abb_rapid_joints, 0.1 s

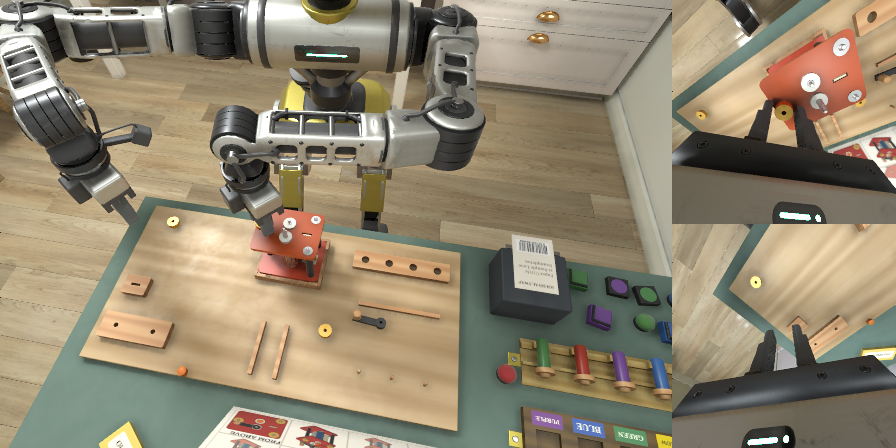R joints 117 67 -104 108 -77 98 -100, 402 -322 184, 0 0 -100, 64 77 0, 24. L joints 98 -3 -87 82 98 -94 35, 387 -97 152, 0 0 -100, 77 64 0, 31. Torso joints 341. Base. Camera 758 60 742, -53 -4 -84, -7 100 0
T_ROB_R: MoveAbsJ [116.7,67.4,-103.6,107.6,-77.0,97.6,-100.0], vmax, fine, tool0;
T_ROB_R: g_MoveTo 24.0;
T_ROB_L: MoveAbsJ [98.4,-2.9,-87.1,81.9,97.9,-93.5,34.9], vmax, fine, tool0;
T_ROB_L: g_MoveTo 31.1;
Set_torso [341.5];
Set_base [0.0,0.0,0.0];

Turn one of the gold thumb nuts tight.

T_ROB_L: MoveAbsJ [98.7,-2.9,-87.5,82.0,98.3,-93.2,61.3], vmax, fine, tool0;
Set_base [-0.1,0.0,0.0];
